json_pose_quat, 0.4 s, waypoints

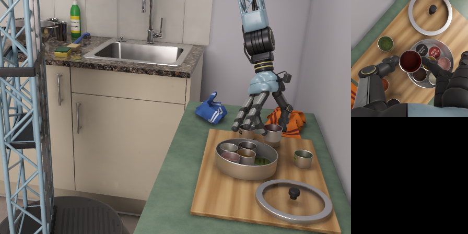R 708 -412 137, 10 -46 -88, -95 -30 5, 54, tips 0 -38 175, 30 124 157, 0 39 180, -30 124 157. Camera 148 -1553 642, 19 91 -37, 98 -19 5
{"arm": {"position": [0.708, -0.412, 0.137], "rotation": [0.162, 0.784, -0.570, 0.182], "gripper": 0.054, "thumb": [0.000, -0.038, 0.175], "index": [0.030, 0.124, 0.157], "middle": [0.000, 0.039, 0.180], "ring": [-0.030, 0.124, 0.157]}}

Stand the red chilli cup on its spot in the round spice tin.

{"arm": {"position": [0.610, -0.491, 0.115], "rotation": [0.204, 0.616, -0.749, 0.134], "gripper": 0.039, "thumb": [0.000, -0.033, 0.174], "middle": [0.000, 0.032, 0.179]}}
